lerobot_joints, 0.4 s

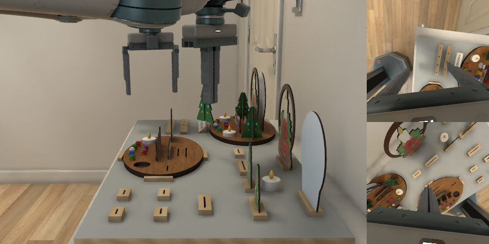R joints 82 33 -78 86 -98 97 -54, 680 -198 161, 0 0 -100, -96 -29 0, 2. L joints 83 27 -85 91 -96 93 -37, 649 122 136, 0 0 -100, 98 -17 0, 128. Torso joints 714. Camera 247 -1041 343, 39 89 -24, 92 -40 -2
{"right_j1.pos": 82.2, "right_j2.pos": 32.6, "right_j3.pos": -78.0, "right_j4.pos": 86.5, "right_j5.pos": -97.5, "right_j6.pos": 97.2, "right_j7.pos": -54.4, "right_grip.pos": 2, "left_j1.pos": 83.3, "left_j2.pos": 27.3, "left_j3.pos": -84.6, "left_j4.pos": 90.9, "left_j5.pos": -96.1, "left_j6.pos": 92.5, "left_j7.pos": -36.9, "left_grip.pos": 100, "t1.pos": 714.1}

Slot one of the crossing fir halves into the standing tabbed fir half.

{"right_j1.pos": 84.3, "right_j2.pos": 27.2, "right_j3.pos": -78.5, "right_j4.pos": 87.3, "right_j5.pos": -96.0, "right_j6.pos": 98.6, "right_j7.pos": -68.8, "right_grip.pos": 0, "left_j1.pos": 83.3, "left_j2.pos": 27.3, "left_j3.pos": -84.6, "left_j4.pos": 90.9, "left_j5.pos": -96.1, "left_j6.pos": 92.5, "left_j7.pos": -36.9, "left_grip.pos": 100, "t1.pos": 714.1}
